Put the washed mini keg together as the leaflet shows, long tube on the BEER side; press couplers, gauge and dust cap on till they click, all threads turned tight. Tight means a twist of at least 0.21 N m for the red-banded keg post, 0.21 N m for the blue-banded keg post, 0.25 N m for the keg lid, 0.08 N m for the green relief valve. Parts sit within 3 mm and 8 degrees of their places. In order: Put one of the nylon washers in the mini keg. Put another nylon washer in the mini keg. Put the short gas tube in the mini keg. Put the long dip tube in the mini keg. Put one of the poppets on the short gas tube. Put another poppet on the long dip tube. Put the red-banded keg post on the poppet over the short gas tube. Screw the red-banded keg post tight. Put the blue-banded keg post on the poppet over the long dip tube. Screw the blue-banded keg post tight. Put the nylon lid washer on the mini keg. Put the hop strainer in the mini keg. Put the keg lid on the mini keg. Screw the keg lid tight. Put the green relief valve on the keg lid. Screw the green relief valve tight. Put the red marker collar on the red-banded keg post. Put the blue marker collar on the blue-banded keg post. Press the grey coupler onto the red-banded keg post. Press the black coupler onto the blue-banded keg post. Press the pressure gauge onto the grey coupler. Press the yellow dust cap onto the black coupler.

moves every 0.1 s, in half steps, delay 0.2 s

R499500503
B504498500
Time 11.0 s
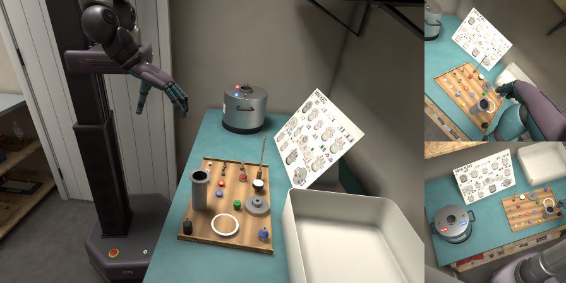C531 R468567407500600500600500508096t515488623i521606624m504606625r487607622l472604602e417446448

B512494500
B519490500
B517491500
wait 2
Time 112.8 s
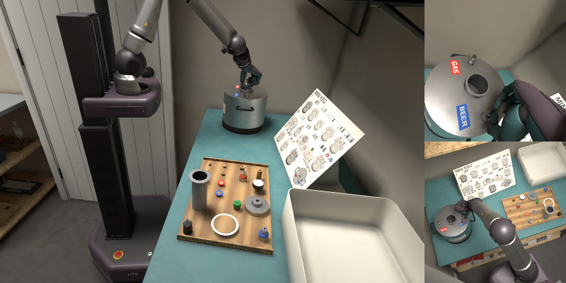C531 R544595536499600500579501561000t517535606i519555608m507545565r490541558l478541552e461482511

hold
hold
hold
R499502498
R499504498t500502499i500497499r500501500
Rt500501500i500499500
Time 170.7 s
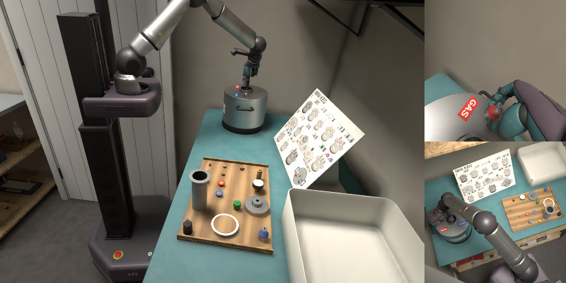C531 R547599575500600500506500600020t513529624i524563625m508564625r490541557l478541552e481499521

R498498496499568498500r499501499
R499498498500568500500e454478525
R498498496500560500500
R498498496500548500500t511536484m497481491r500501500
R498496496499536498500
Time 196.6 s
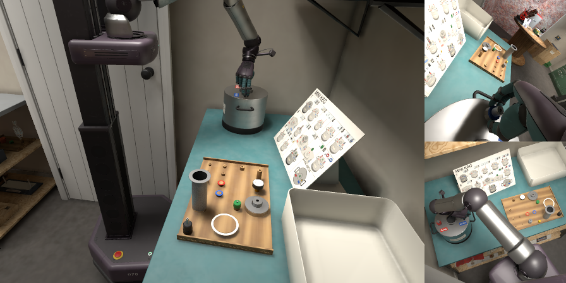C531 R543598536500600500471500404023t510527624i524564625m505565625r490543556l478542551e503484521

R497498499500368500500t503498500m501505500r500499504l500499503e470430503
R497498499500362500500t503501500i499502500m501502500r500498507l501498506
R497498499500360500500l501500503e471434490
R496498500500362500500r500500504l500500503
R495498498500364500500r500500502l500500502e480450477
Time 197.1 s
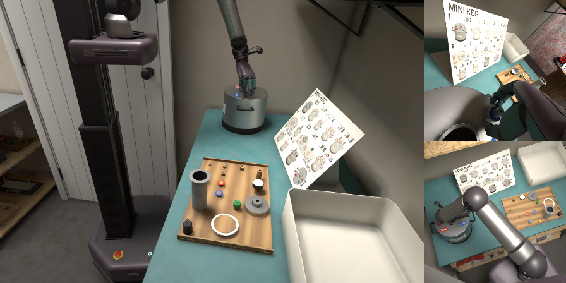C531 R543598536500600500540500408035t514521624i524571625m506571625r490541560l478540555e499474521

R492498497500368500500r500500502e493462450
R489500496501374502500t500499500i500499500m500498500r500499502l501499502e517484394
R489500496501392502500i500495500m500495500e527500369
R494498496503416501500m500495500
R497496499502446499500i500495500m500495500
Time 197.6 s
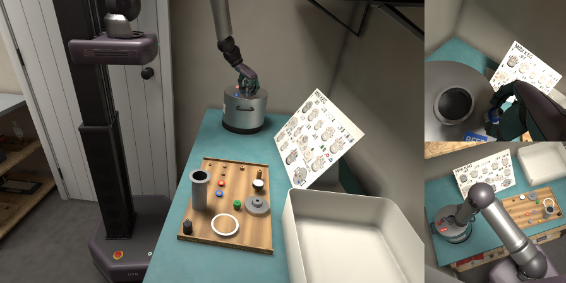C531 R543598536500600499597500477034t515522624i523571625m506570625r490540565l478539559e496465514

R499496498502470499500i500495500m500495500
Ri500499500m500495500
Rt501503500i500499499m500499499
Rt501507499i500497499m500497498r500501499l500500499
Rt501512498i499494498m500495497r500500497l501500497
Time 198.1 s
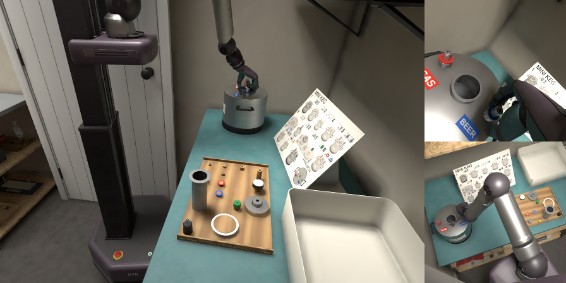C531 R543598536500600499599501516028t515521624i524565626m506564626r490540566l479539559e499465498

Rt501513497i499493498m500493497
R497498499500504500500t501511497i499492498m500492497r500500497
R497496499500516500500t501511498r500500497l501500497
R497496499500538500500
R500496500501574497500r500500497
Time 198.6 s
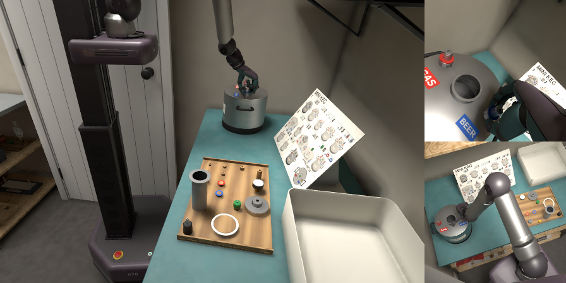C531 R543598536499600500599501516022t516527623i524564625m506563625r490540563l479539557e499465498

R500496500501606497500r500501497l500500498
R500496500499628498500
R499496498498638501500
R497498499498642501500t504513497i499495499m499494498r500501498l500501499e515550548
R497498499498644501500
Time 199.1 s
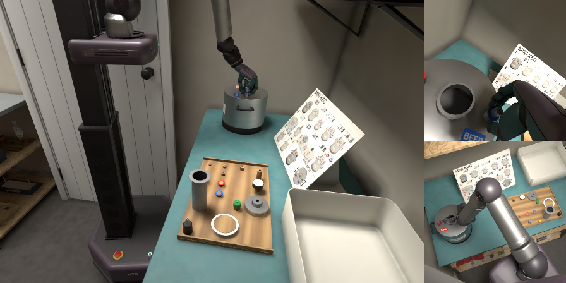C531 R543598536500600501595500468022t514526624i524562625m507562625r490540559l479539553e498466510

R496498500498646501500
R497498499501646502500i499496499r500501499l500501499e529576513
R498498501501646502500
R498498501501634502500t504509498i499497499m500496498e527576496
R498498501501590502500t501502500i500499500m500499500
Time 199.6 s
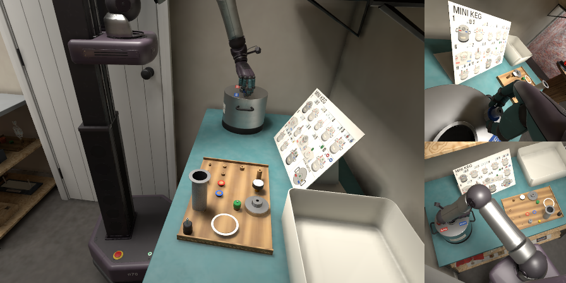C531 R543598536501600500526500403021t513526624i524562625m506562625r490541557l479540552e501477518

R500498500500534500500t500498500i500501500m500501500r500499500l500499501
R500498500500464500500t500496500i500502500m500502500e496486500
R499498498500412500500t500494500i500506499m500505499r500499501
R497498499500380500500t501496500i500507499m500507499r500499502l500500502
R497496499500366500500t501500500i500505500m501507499r500499506l501499505e474430497
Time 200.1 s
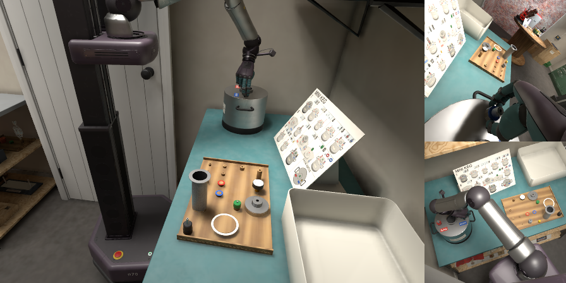C531 R543598536500600500475500403025t513525624i524564626m506565626r490541557l478540552e504485517

R496496497500362500500m501503500r500500504
R496496497500360500500t501502500m501500500r500500503e475434481
R496498497500360500500r500500502l500500502
R496498500500362500500l500500502e481450467
R493500499501364502500r500500502e492464439
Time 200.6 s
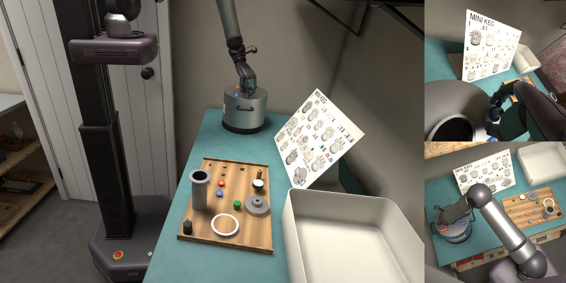C531 R543598536500600500559500419034t514523624i524571625m507572625r491540562l479539557e499472516

R492500497501370502500t500504500i500495500m500496500r500500503l500500502e508484398
R493500495501392502500t500499500
R493498495502422499500t500499500i500495500m500496500
R496498497502454499500i500495500m500496500
Ri500495500m500496500
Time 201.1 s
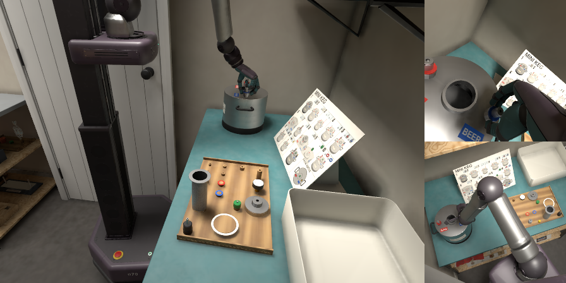C531 R543598536499600499600501496029t515524624i524567625m507569625r491540566l478539559e498465504

Ri500500499m500496500
Rt500501500i500498499m499500500
Rt501506499i499496499m499499499r499500499l501500499
Rt501511498i499493499m500497498r500500497l501500497
Rt501513497i499492498m500494498r500500497
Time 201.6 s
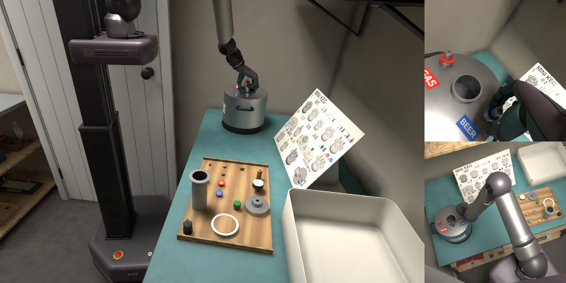C531 R543598536499600500599501517028t515523624i524565625m507565625r491540566l478539560e499466497

R498498496502510499500i499492498r500500497l501500497
R498498496501522497500t501509498r500500497l501500497
R499498498501554497500t501507499i499494498m500496499r500500497
R501498497499590498500r500500497l500500498
R501498497500620500500r500500497l500500498
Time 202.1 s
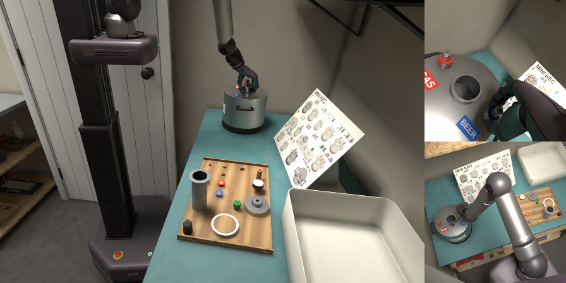C531 R543598536500600500599500513022t515527624i524563625m506564625r490540562l479539556e499466497

R499498498500636500500t501509498i499495499l500501498
R496498497500642500500t502512497i499495499r500501498l500501498
R496498497498644501500t502514497m500497499
R496498500499644503500t503515497i499495499m500496499l500501499e522566531
R497498499499644503500r499501499
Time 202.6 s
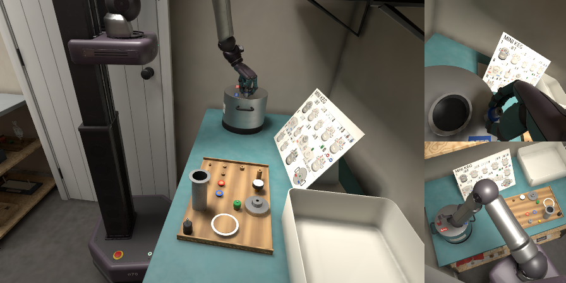C531 R543598536501600501581500442022t514525624i524561625m506563624r491540558l479540553e499469512

R497498499501644502500l500501499e529580508
R497500499500644500500t504512497
R497500499500614500500t502506499i499497499m500498499
R497498499501564502500t500499500i500500499m500500499r501500501l500499500
R500498500501498502500t499497500i500502500m500502500e502504499
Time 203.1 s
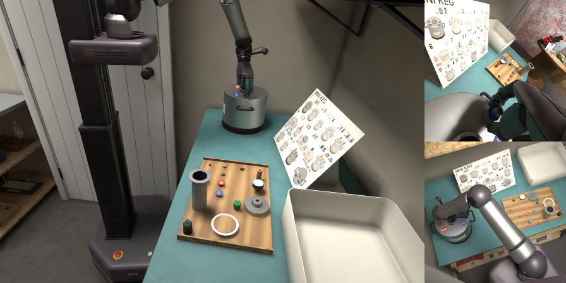C531 R543598536501600500497500400022t514526624i524562626m506564625r490541557l478541551e503482516

R499498498500436500500t500495500i500504500m500504500e493472499
R499498498500392500500t500495500i500504500m500504500
R499498498500370500500t500499500
R497498499500362500500i500504500m500503500r500499503l500500503e474430493
R497498499500362500500t501502500r500498503l501499503
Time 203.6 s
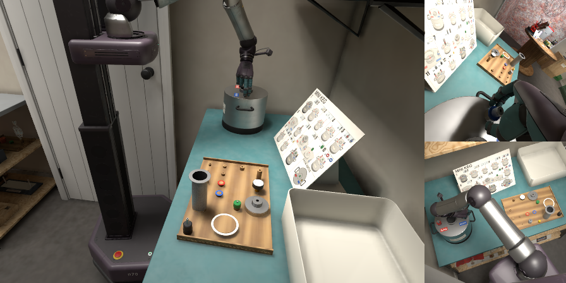C531 R543598536500600500496500400030t514522624i524567625m506568625r491541558l478540551e504483516

R497498499500360500500t501501500r499499505l501499506e476438474
R497496499500360500500r499500504
R495498498500362500500e486454453
R493498499500364500500r500500502l500500502
R491500495501380502500i500494500m500495500r500500503l500500502
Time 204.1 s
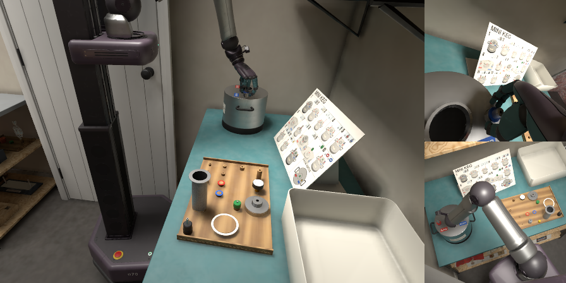C531 R544598536501600500579499439033t515522624i524570625m506571625r490540563l479539557e499470513

R493498495501408502500r500500502
R494498496503440501500i499494500m500495500
R496498497502468499500i499494500m500495500
Ri500499500m500495500
Rt500501500i500498499m500499500
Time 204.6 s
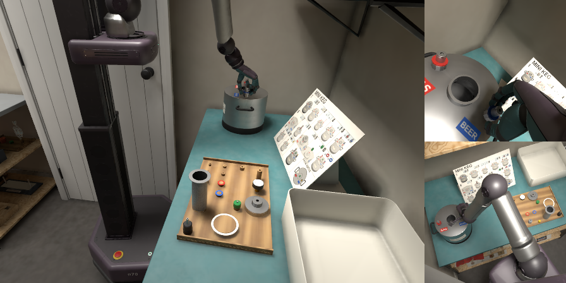C531 R543598536500600499599500510028t515523624i524565626m506566625r490540566l479539559e498465500

Rt500505500i499496499m500499499r500500499l500500499
Rt501510498i499493498m500496498r500500497l500500497
Rt501513497i499491497m499494497l501500497
R497498499502506499500r500500497
R497498499502518499500t501512497i499489497m500492497r500500497l501501498
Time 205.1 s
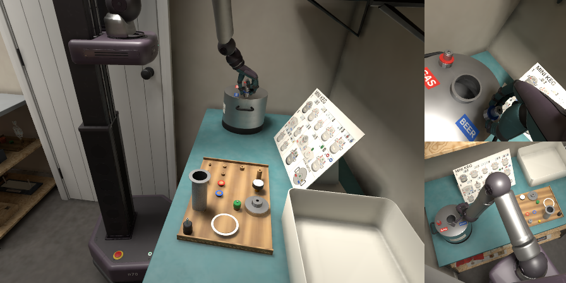C531 R543598536500600500599500517024t515526624i524565626m507565625r490540565l479539558e499465498

R499498498500538500500m500493498l501500498
R500498500500572500500r500500497l500500498e490498580
R500498500500604500500r500500497l500500498
R500498500499628498500
R499498498500640500500t504514497i498492498r500501498l500501498e506538571
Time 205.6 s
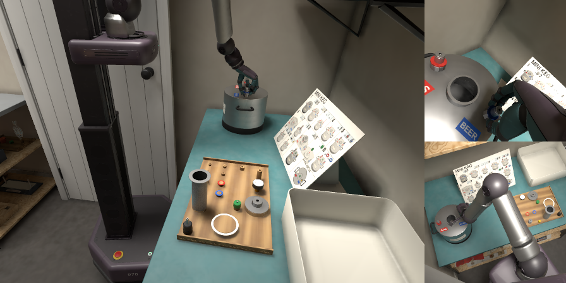C531 R543598536500600500600500500021t514527624i525563625m506563625r490540561l479539555e498465502

R497498499500644500500
R497498499501646502500e524564531
R496498500499646503500t506516496i498495498r500501499l500501499
R496500500499646503500e530580512
R496498500499646503500
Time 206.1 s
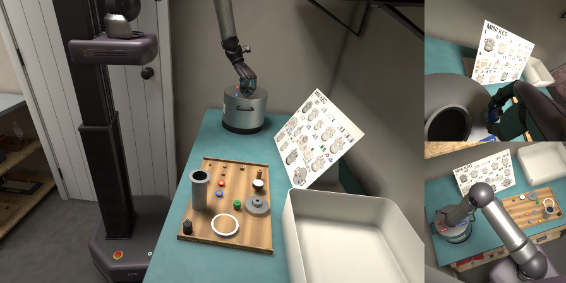C531 R543598536501600501562500421021t512525624i524560625m506562625r490541558l479540552e499472516

R496498502501636502500t504511498i499496499m500496499
R498498501501592502500t501502500i500498500m500498500
R498498501500536500500t499498500i500501500m500501500e509524496
R498498501500466500500t499495500i500502499m500502499
R497498499500414500500t499494500i500504499m500504499
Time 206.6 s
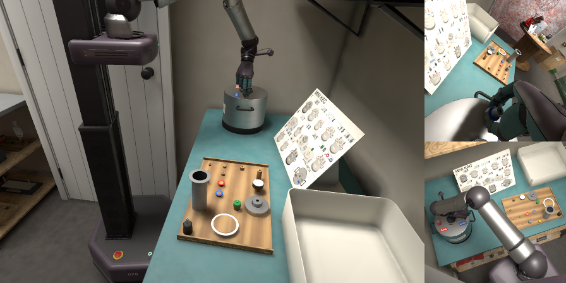C531 R543598536500600500475500403022t513526624i524562626m506564625r490541557l478541551e504485517

R497498499500380500500t500496500e477436502
R497496499500366500500t500499500
R496498497500362500500t501502500i500505500m500503500r500499504l500498502e474432488
R497498499500360500500t502502500l501497503
R496498497500360500500l500499505e477440476
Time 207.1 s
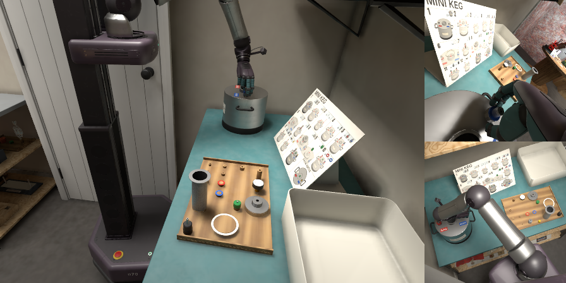C531 R543598536501600500524499403032t512520624i524566625m506568625r490541557l478541551e501478517

R496498500500360500500m500501501r499501504l500500504
R492498497501364502500e493464436
R492500497501370502500t501500500i500497500m500496500r500500504l500500503e508484398
R491500495501394502500m500495500r500499503
R494498496502422499500i500497501m500495500
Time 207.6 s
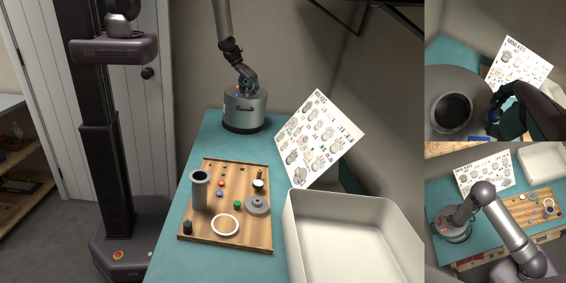C531 R544598537501600500593499464034t515522624i524571625m506571625r490541563l478539557e497466513

R496498497502456499500i500497500m500495500l501500501
Ri500496500m500495500
Ri500495500m501500500
R499498498502498499500i500498500
Rt500504500m500497499
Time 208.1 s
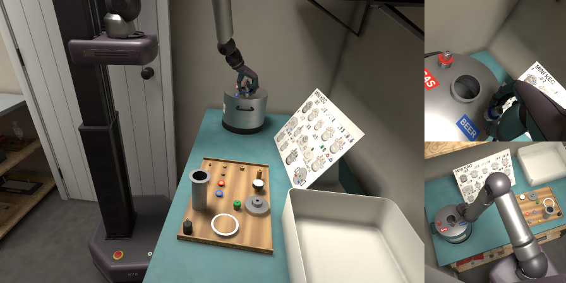C531 R543598536500600500599500515029t515522624i524566625m506565626r490540566l479539559e499466497

Rt500509499i499497499m500494498r500500498l500500498
Rt501514497i499495498m499492497r500500497l500500497
Ri499495498m500492497r500500497l501500497
R497498499500506500500t501512497i499493498m500490497r500500497l501501497
R499498498500520500500r500500497
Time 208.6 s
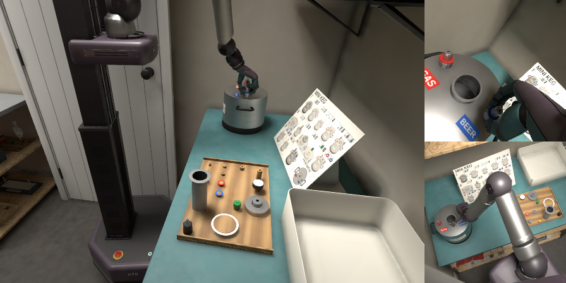C531 R543598536500600500599500516023t515527624i524564625m506564625r490540564l479539558e499466496

R499498498500544500500m499491497r500500497l500500498
R499498498500580500500r500500497l500500498
R499498498499610498500
R499498498499630498500r500501497l500501498
R497498499500640500500
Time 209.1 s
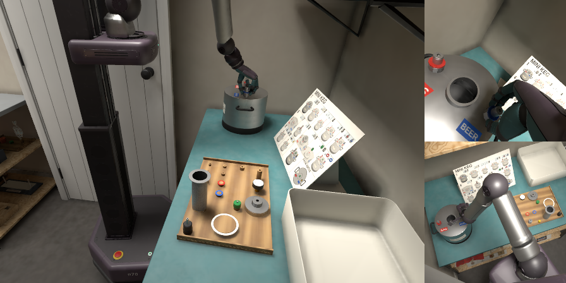C531 R543598536500600501600500497021t515527624i524563625m506562626r490540560l479540554e499466502

R497498499500644500500e517554548
R497498499499644503500t503514497i499497499r500501499l500501499
R496498500499644503500e528574520
R496498500499644503500
R497498499501644502500r499501499e530582501
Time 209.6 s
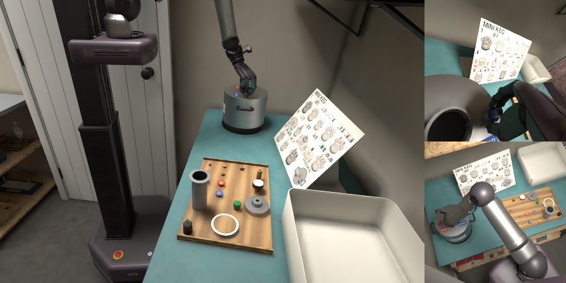C531 R543598536502600500558499418021t514525624i523562625m506562625r490541557l478541552e500473515

R498498501500626500500t502508498i500498499m500496498r500501499
Rt500501500i500499500m500499500r500499500
R500498500500520500500t499497500i500501500m500501500r500499501
R499498498500452500500t500495500i500503500m500503500
R499498498500404500500t500495500i500503500m500503499e485452501
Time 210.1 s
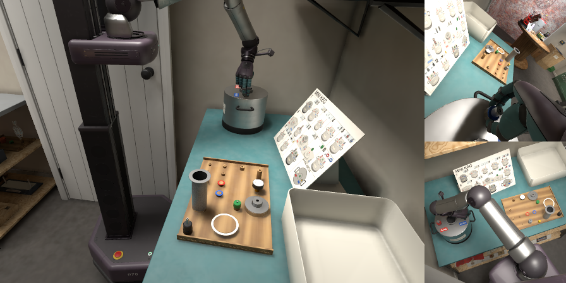C531 R543598536500600499473499404022t514526624i524564625m506564626r490542556l478542551e505486516

R499498498500376500500t500498500
R499498498500364500500
R499498498500362500500t500501500i500502500m500504500r500500502l500499501e475430485
R497498499500360500500t501501500i500503500r500500504l500500503
R496498497500360500500l500499504e478442469
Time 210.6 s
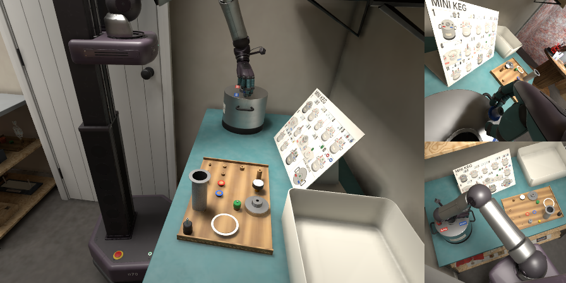C531 R543598536501600500527499404030t514522624i524567625m506567625r490541557l478542551e502478516

R495498498500360500500i500502500r500500506
R492498497501360502500e494464429
R490498498501372502500i500496500m501495500r500500504l501498504e507484396
R491498495501398502500t500500501i500496500e512498392
R494500496502430499500m500495500l501499503e510506415
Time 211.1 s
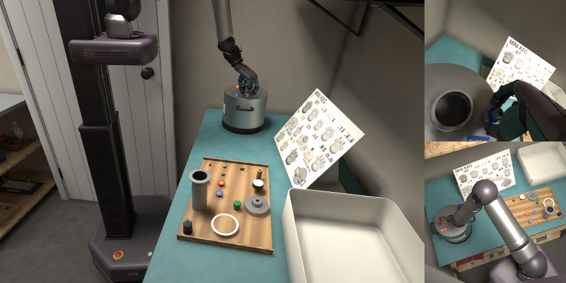C531 R544598537501600500595499468034t515522624i524570625m506571625r490541564l478540556e498467510

R496498497502462499500t500499500i500496500m500495500
Rm500495500
Rt500503499i500501500m500499499
Rt501508499i499499499m500498498r500500499
R497500499t501513498i499496499m500496498r500500497l500500498
